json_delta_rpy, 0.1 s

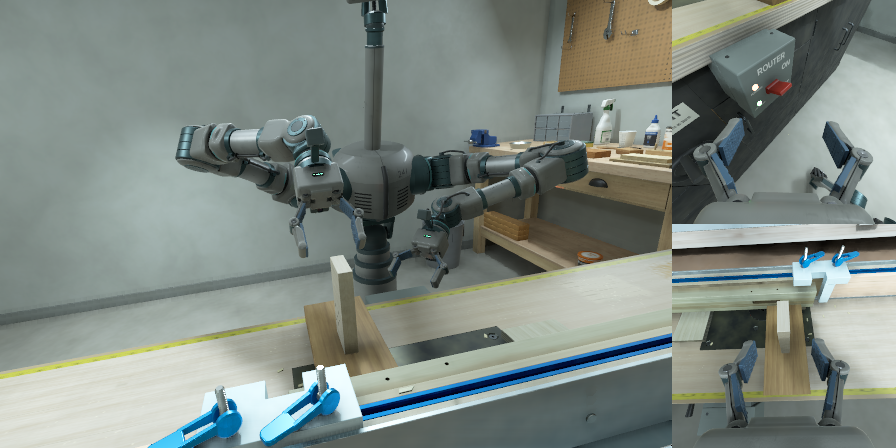R 666 -249 1031, 79 0 -61, 0 -100 0, 70. L 450 -42 832, 54 -68 -50, -79 -62 0, 96. Base. Camera 1113 -317 1204, -94 16 -30, 19 98 -8

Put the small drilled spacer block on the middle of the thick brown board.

{"right": {"position": {"x": -14.4, "y": 0.0, "z": 11.4}, "rotation": {"roll": -0.3, "pitch": 0.1, "yaw": 0.0}, "grip": 0.89}}
